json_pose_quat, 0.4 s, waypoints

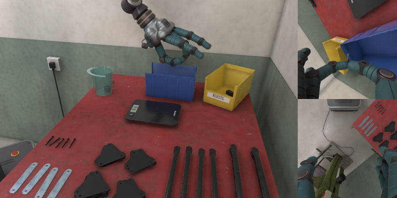R 751 60 417, 0 0 -100, 0 100 0, 202, tips 0 -119 232, 37 116 235, 0 116 235, -37 116 235. L 418 942 175, 51 47 -72, -76 -13 -63, 0, tips 0 14 207, 37 -131 229, 0 -8 210, -37 -132 229. Camera 1216 255 564, -74 46 -49, 53 85 1
{"right": {"position": [0.751, 0.060, 0.417], "rotation": [0.001, 0.000, -1.000, 0.001], "gripper": 0.202, "thumb": [0.000, -0.119, 0.232], "index": [0.037, 0.116, 0.235], "middle": [0.000, 0.116, 0.235], "ring": [-0.037, 0.116, 0.235]}, "left": {"position": [0.418, 0.942, 0.175], "rotation": [0.370, -0.748, 0.546, -0.073], "gripper": 0.000, "thumb": [0.000, 0.014, 0.207], "index": [0.037, -0.131, 0.229], "middle": [0.000, -0.008, 0.210], "ring": [-0.037, -0.132, 0.229]}}

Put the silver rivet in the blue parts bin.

{"right": {"rotation": [0.000, 0.000, -1.000, 0.001]}, "left": {"position": [0.418, 0.937, 0.118], "rotation": [0.370, -0.747, 0.548, -0.068], "thumb": [0.000, 0.013, 0.207], "middle": [0.000, -0.006, 0.209]}}
